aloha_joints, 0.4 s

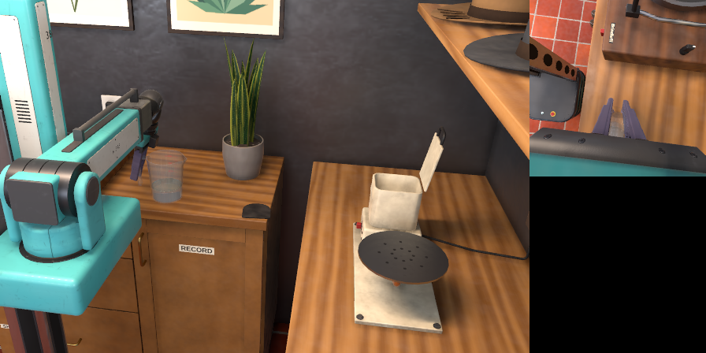R joints -90 89 81 15 -88 -89, -21 602 71, -26 1 -96, 2 100 0, 22. Torso joints 683. Camera 603 -860 848, -12 89 -45, 99 14 3
[-1.570, 1.548, 0.081, 0.268, -1.543, -1.553, 0.17, 0.683]

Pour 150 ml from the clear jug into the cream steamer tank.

[-1.571, 1.600, 0.082, 0.264, -1.595, -1.540, 0.00, 0.683]
